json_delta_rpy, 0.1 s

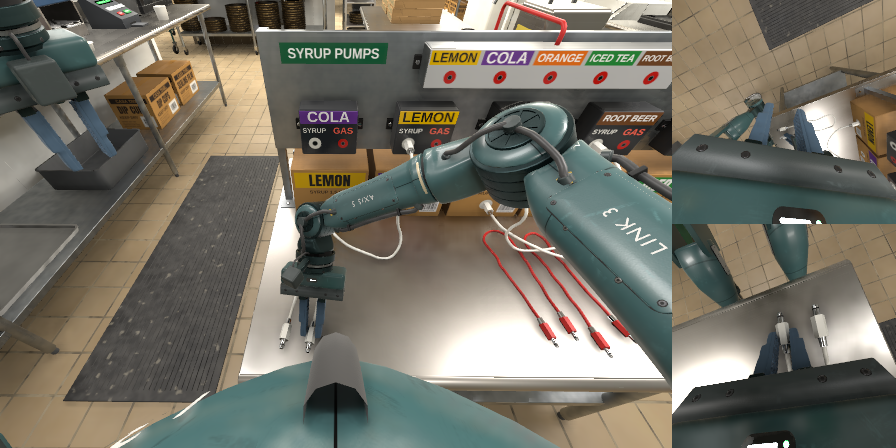R 327 46 16, -57 7 -82, 13 99 -1, 16. L 418 315 334, 4 5 -100, 81 -59 0, 30. Base. Head 0 46. Camera 110 0 520, 70 0 -72, 0 -100 0

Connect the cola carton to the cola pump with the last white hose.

{"right": {"position": {"x": -0.3, "y": 0.0, "z": 1.0}, "rotation": {"roll": 0.2, "pitch": 0.0, "yaw": 0.0}, "grip": 0.00}, "left": {"position": {"x": -3.7, "y": -13.9, "z": -16.9}, "rotation": {"roll": 2.1, "pitch": -1.0, "yaw": 6.4}}}
